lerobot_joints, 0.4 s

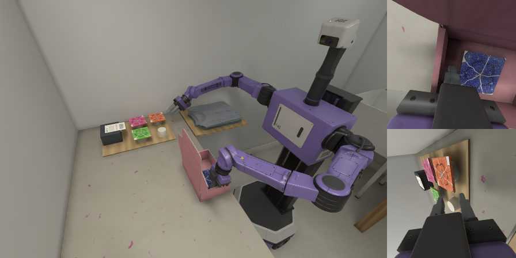R joints 99 91 73 95 -84 -33 100, 590 -534 910, 80 4 -60, -60 -4 -80, 38. L joints 90 24 82 88 -75 -91 93, 569 57 838, 24 1 -97, 0 -100 -1, 0. Torso joints 673. Base. Camera 864 459 1562, -33 -72 -61, -92 39 3
{"right_j1.pos": 98.8, "right_j2.pos": 91.2, "right_j3.pos": 72.8, "right_j4.pos": 95.2, "right_j5.pos": -84.5, "right_j6.pos": -33.2, "right_j7.pos": 100.5, "right_grip.pos": 41, "left_j1.pos": 90.5, "left_j2.pos": 24.4, "left_j3.pos": 81.6, "left_j4.pos": 88.0, "left_j5.pos": -75.3, "left_j6.pos": -91.0, "left_j7.pos": 92.9, "left_grip.pos": 0, "t1.pos": 672.9, "forward.pos": 0.0, "left.pos": 0.0, "turn_left.pos": 0.0}

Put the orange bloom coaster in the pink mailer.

{"right_j1.pos": 98.5, "right_j2.pos": 90.3, "right_j3.pos": 71.7, "right_j4.pos": 90.6, "right_j5.pos": -86.8, "right_j6.pos": -30.6, "right_j7.pos": 103.3, "right_grip.pos": 41, "left_j1.pos": 89.8, "left_j2.pos": 24.1, "left_j3.pos": 81.4, "left_j4.pos": 87.4, "left_j5.pos": -76.0, "left_j6.pos": -90.3, "left_j7.pos": 92.6, "left_grip.pos": 0, "t1.pos": 672.5, "forward.pos": -0.1, "left.pos": 0.0, "turn_left.pos": 0.0}
